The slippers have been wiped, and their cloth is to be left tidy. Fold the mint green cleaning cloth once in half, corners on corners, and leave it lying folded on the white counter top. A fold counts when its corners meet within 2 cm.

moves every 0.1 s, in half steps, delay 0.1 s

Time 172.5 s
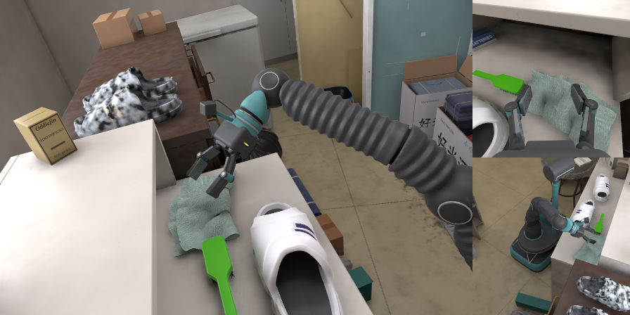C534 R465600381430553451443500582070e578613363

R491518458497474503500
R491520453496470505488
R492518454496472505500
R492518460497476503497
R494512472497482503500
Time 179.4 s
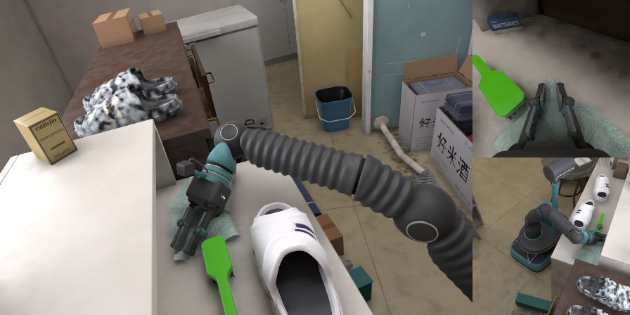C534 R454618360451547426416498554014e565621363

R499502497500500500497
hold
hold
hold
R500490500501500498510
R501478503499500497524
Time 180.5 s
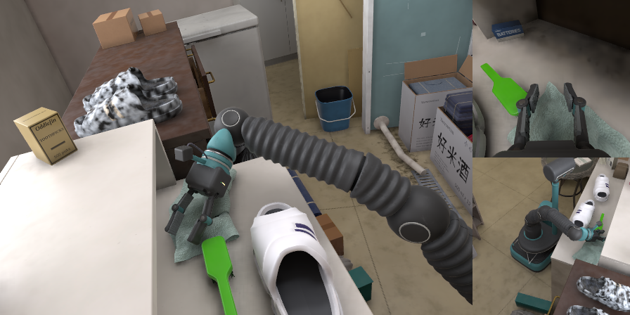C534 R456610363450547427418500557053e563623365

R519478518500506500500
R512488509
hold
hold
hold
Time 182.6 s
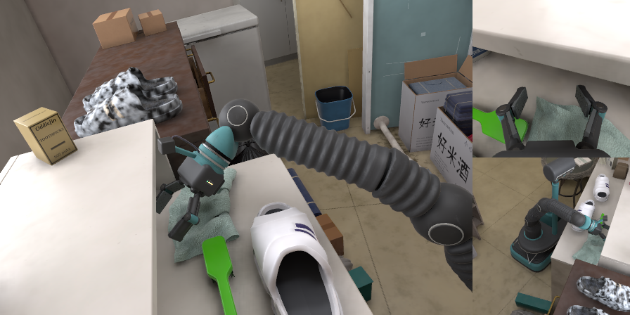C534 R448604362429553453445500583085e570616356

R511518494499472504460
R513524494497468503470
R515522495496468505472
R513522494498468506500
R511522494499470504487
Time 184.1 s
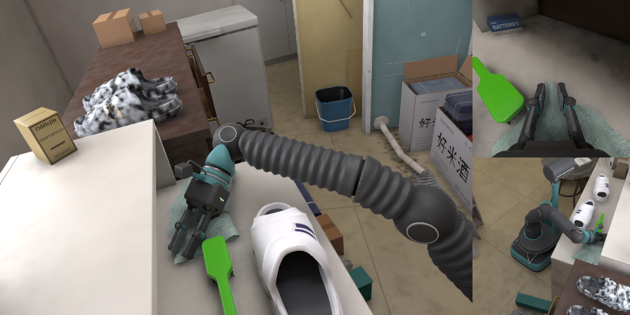C534 R453618359451547426416498554022e564621362

hold
hold
R500502500500500500500
hold
hold
hold
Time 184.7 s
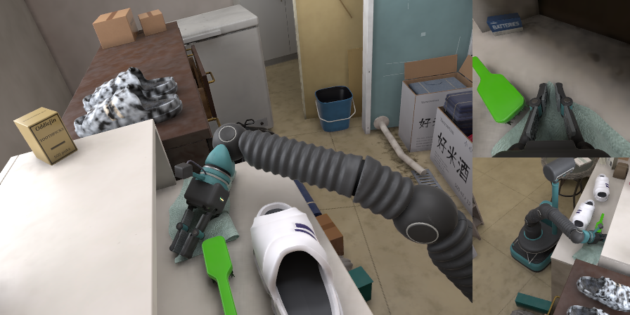C534 R453618359451547426416498554014e564621362

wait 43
R497502501500500500495
R495502502
R494502504501500498493
R494502504
R493502506
R493502506500500500495
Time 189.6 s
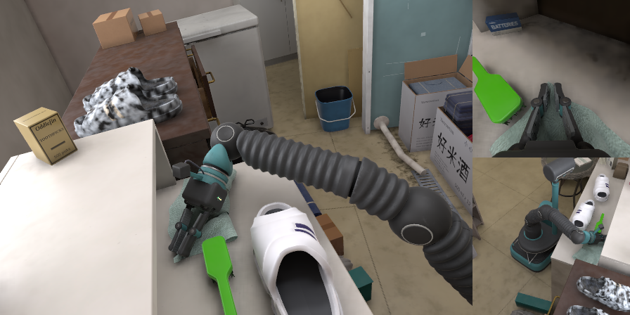C534 R452618359452547426416498554005e562623363

R494502504
hold
hold
hold
R499492502500504500500
R500480504499506497500
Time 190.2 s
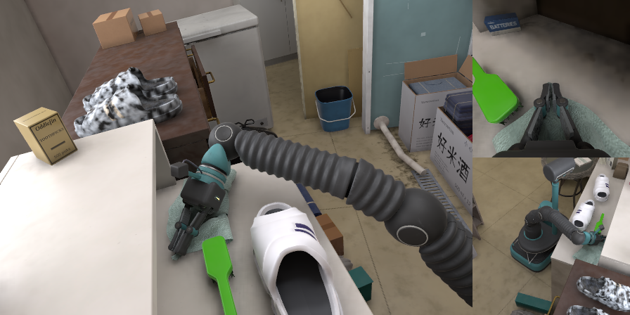C534 R451618360451547426416498554003e561624364

R501472509499510497500
R499476513499512497500
R500490515500514500500
R500508515500514500500
R502516512500512500500
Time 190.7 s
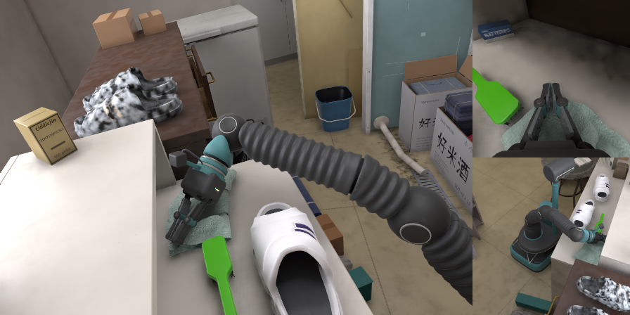C534 R451614363445547431422500562003e562623364

R500518506500508500500
hold
R500504500500502500500
hold
hold
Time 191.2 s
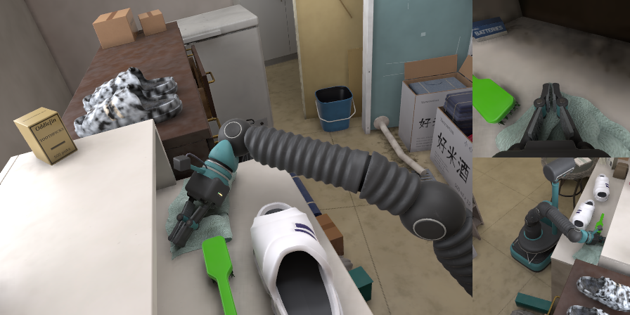C534 R451617364442547434425500566003e567619362

hold
R500498500500500500517
hold
hold
R503500499
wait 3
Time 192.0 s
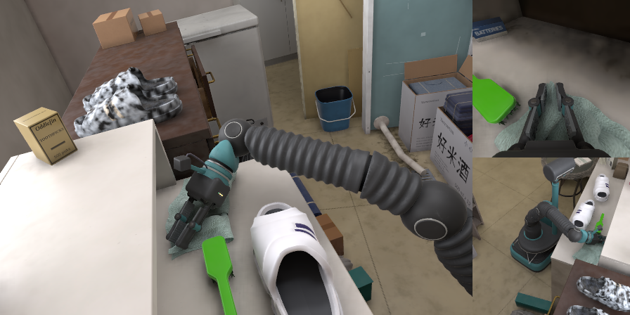C534 R451617364441547434425500566020e567619362

hold
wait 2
R501486503
R502470505500500500518
R504460512500506500500
R506458517503514499540
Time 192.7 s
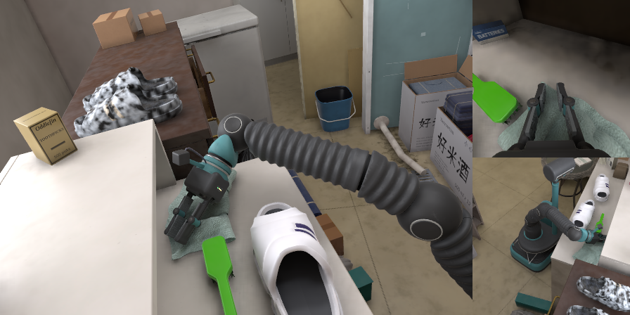C534 R451613365441547434425500567020e566620362

R509456527503522497540
R509456532503526497540
R508466529503522499540
R506478517501516498524
R501490509
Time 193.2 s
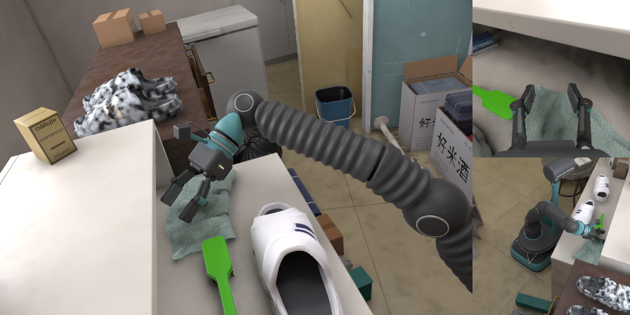C534 R453603371431550447439500579060e569618362

hold
hold
hold
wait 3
R506500511500504500500
R516500524500510500500
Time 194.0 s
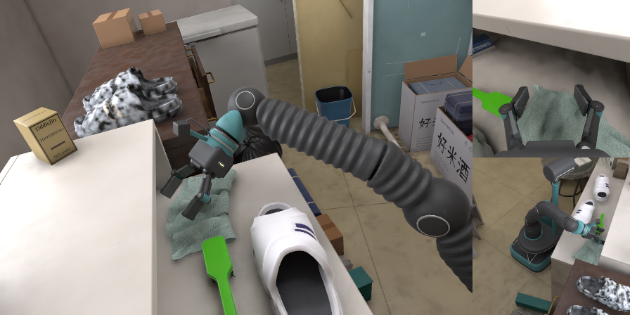C534 R453602372431550448440500580080e569618362

R528496543501516498500
R535496557501522498500
R543498571501528498500
R547496577503532499500
R550496580503532497500
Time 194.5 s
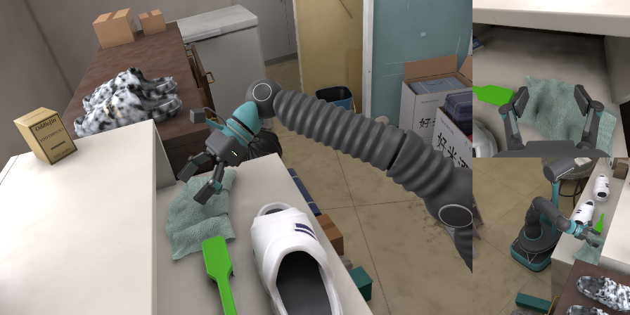C534 R460602384424551460454501589080e579612361

R550496580501532496500
R546498574501530498500
R540498563501526498500
R529498546503520499500
R520498531501514498500
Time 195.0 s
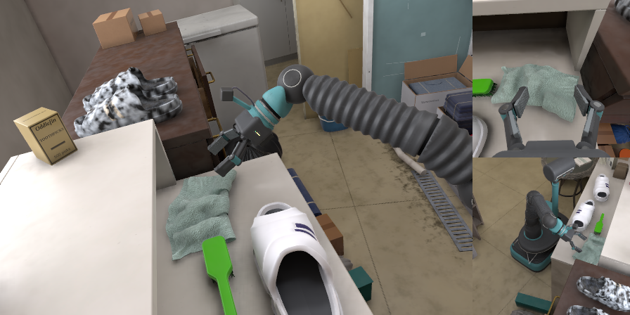C534 R472601404417552482479501598080e591607359

R509498514
R502500505
R500500500
hold
hold
R498506499500508500488
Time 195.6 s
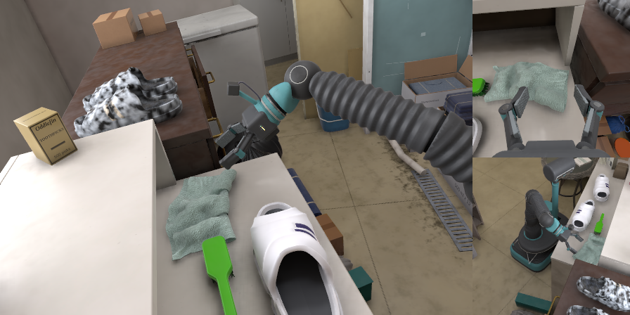C534 R474601408416553487485500599080e592607359

R496512499501518498469
R496516499501526496500
R496520500501532496460
R496522500499534497469
R494522498499532497484
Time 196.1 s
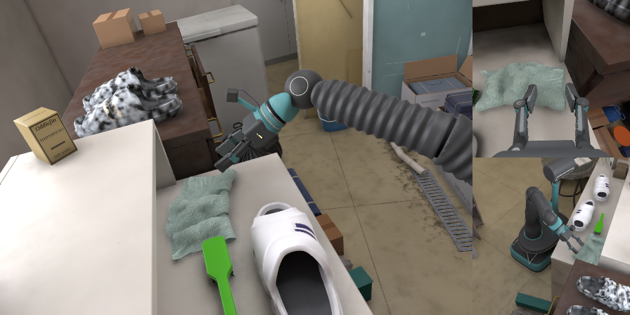C534 R473604408416555502502500600042e596604353

R494522500501522498500
R496520500501512498500
R495522502501506498500
R492522503
R492520503
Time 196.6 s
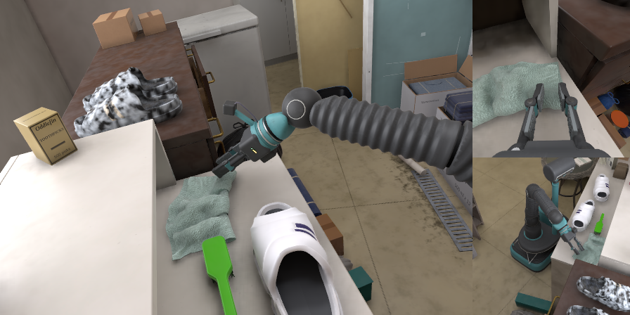C534 R472610408419556516519500598026e598603349

R492516503
R492514503
R490516504
R490514503
R492514503
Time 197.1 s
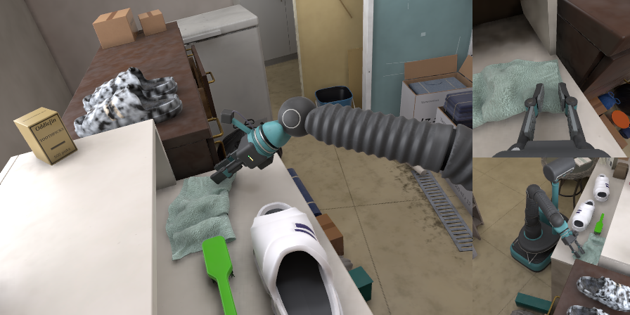C534 R469615409419556516520500598026e597604350

R492514503
R494512504
R495506502
R499502502
hold
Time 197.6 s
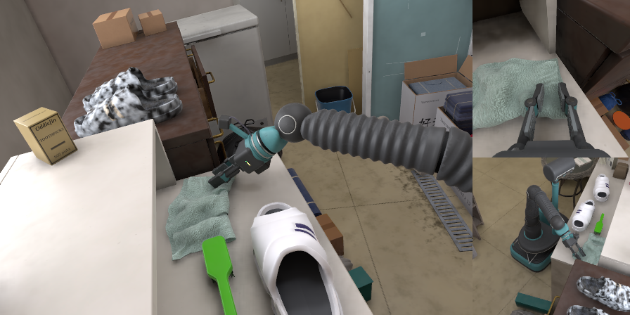C534 R467618410419556516520500598026e595604351

hold
hold
R500486500
R502472501500500500510
R505460498500496500500
R508456497499492502540
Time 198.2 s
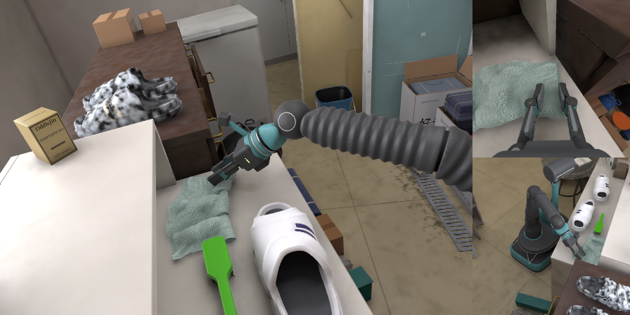C534 R468615410419556516520500598026e595604351

R513454494499484502540
R517458494501478503540
R517468496501480503500
R510478496499486502500
R505488498499492502500
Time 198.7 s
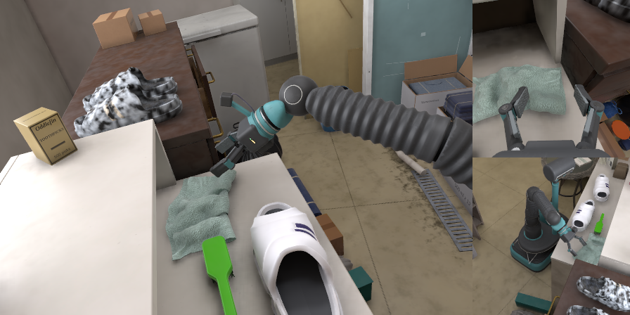C534 R471605409416555505506500600080e594605354

hold
hold
hold
R497502497500496500500
R494504493499490502496
R488506491499480504500
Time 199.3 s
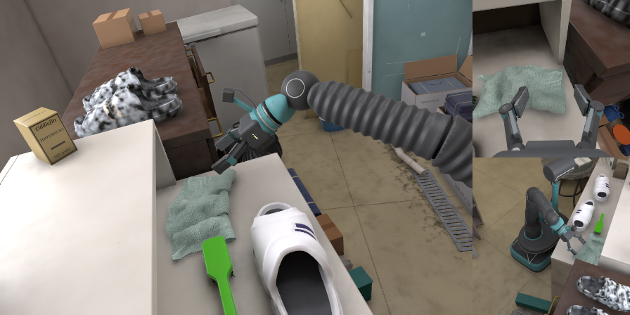C534 R471603408416554501502500600080e594605355

R485508488499474504493
R483510483498470506500
R482510480498466506497
R482512480498464506500
R480514481498464506497
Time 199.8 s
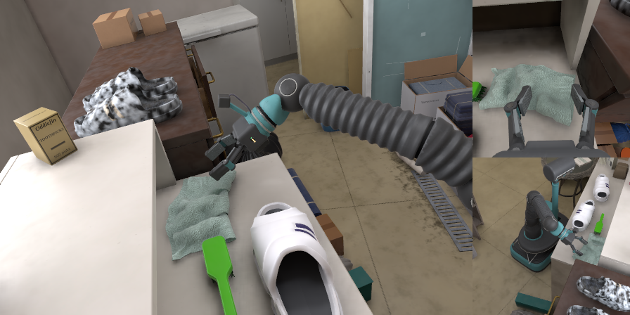C534 R468606404416551481478501598070e589608360

R481510482497464507500
R481512482497464507497
R481512482498464506500
R480512481496464505500
R483512483496466505500
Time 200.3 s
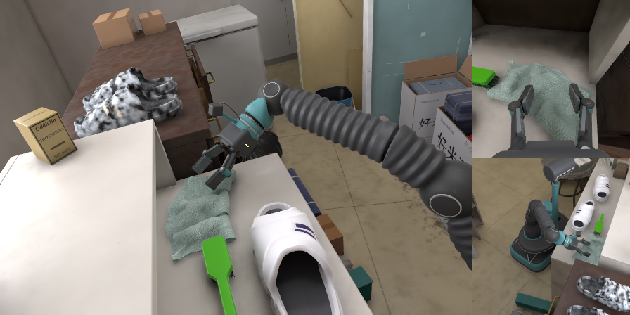C534 R462609399424546454448501586063e577616370

R486512486498470506497
R491512490499478504500
R492518493499486504500
R495522491
R494528493
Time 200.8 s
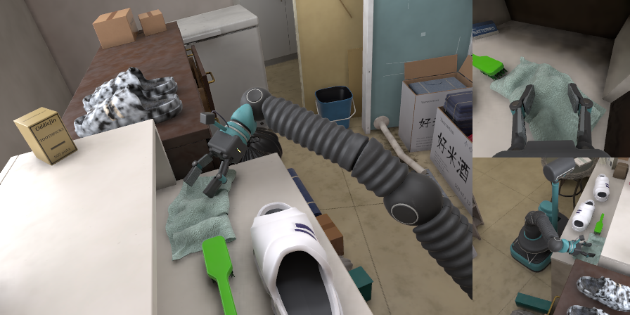C534 R459612396435543437430500572060e566627378

R495528496
R496524499
R498514499
hold
hold
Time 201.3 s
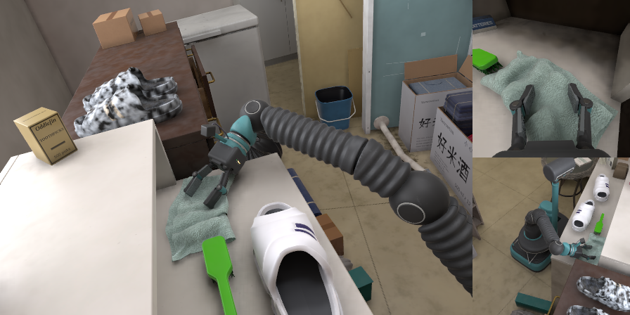C534 R458619395435542436430499571060e568624376

hold
R507500503501508498500
R516500508501518498500
R527500513501528496500
R533500515501532496500
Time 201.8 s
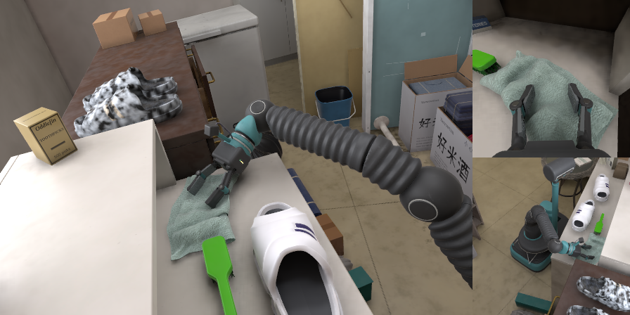C534 R460619396431542442436500577060e572620373

R535500514501534496500
R534500511503534497500
R531500508504534495500
R528500505503534493500
R525500501502534490500
